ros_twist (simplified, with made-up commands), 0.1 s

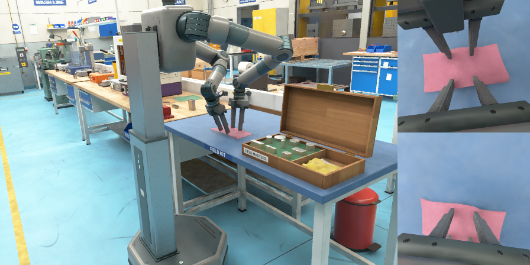R 411 -45 20, -13 0 -99, 4 -100 0, 56. L 321 -48 23, 37 2 -93, 4 -100 -1, 54. Base. Camera -687 -1520 566, 47 83 -30, 86 -51 -5

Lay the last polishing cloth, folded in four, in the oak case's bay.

right_twist: {linear: {x: -0.005, y: 0.001, z: -0.013}, angular: {x: 0.00, y: 0.00, z: 0.00}}
right_gripper: {position: 0.056}
left_twist: {linear: {x: -0.001, y: 0.001, z: -0.010}, angular: {x: 0.00, y: 0.00, z: 0.00}}
left_gripper: {position: 0.054}
cmd_vel: {linear: {x: 0.000, y: 0.000}, angular: {z: 0.00}}
